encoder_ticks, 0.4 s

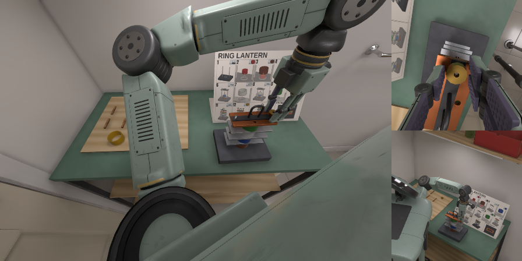R joints 7 117 67 106 57 102 -24, 376 -381 201, 0 0 -100, -99 14 0, 31. Torso joints 618. Base. Head -27 52. Camera 223 -34 481, 55 -28 -79, -45 -89 0
2127,3375,2807,3255,2702,3213,1776,31,618,0,0,2048,1741,2639

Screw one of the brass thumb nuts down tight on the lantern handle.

2126,3383,2813,3253,2698,3209,1189,31,619,0,0,2048,1741,2639
